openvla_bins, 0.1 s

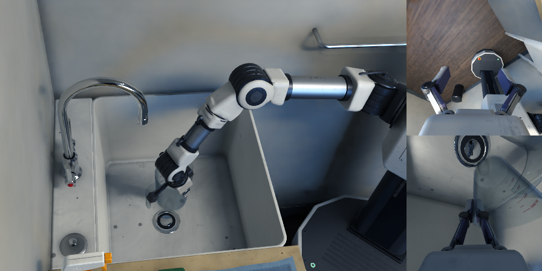R -59 172 1640, 14 41 90, -64 -66 39, 5. L 598 374 976, -10 63 77, -80 -51 31, 96. Camera 2069, 10 -63 -77

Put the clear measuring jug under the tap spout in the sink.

122 132 124 129 120 117 0 128 128 128 128 128 128 255
